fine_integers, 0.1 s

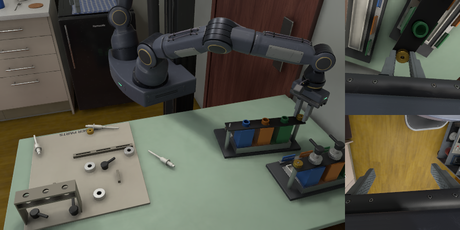R 250 -278 305, 0 0 -100, 0 100 0, 110. L -271 692 134, 0 0 -100, 11 -99 0, 25. Base. Camera 510 1196 775, -37 -69 -62, -88 47 1
24984,-27847,30533,0,-31415,8,11000,-27124,69170,13442,-31356,-1765,-20,2460,0,0,0

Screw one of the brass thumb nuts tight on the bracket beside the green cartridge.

24985,-27856,30538,0,-31412,-11,11000,-27132,69145,13429,-30899,5706,-23,2043,4,0,-2
